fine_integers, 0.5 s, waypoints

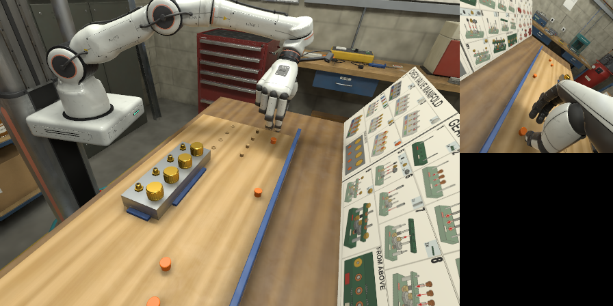R 759 -3 92, 0 -1 -100, -33 -94 1, 26, tips 22 43 177, 34 90 178, 9 90 178, -14 57 94, -30 55 84. Base. Camera 694 -722 454, -10 81 -58, 99 16 6
75868,-345,9230,30884,-5282,7,2639,2162,4258,17672,3356,9029,17772,907,9025,17756,-1399,5730,9377,-3032,5542,8449,0,0,0

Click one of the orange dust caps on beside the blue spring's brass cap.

75878,-369,4356,30889,-5282,-1,2644,2149,4176,17691,3356,9034,17771,906,8954,17789,-1407,5677,9441,-2995,5520,8518,3,0,0
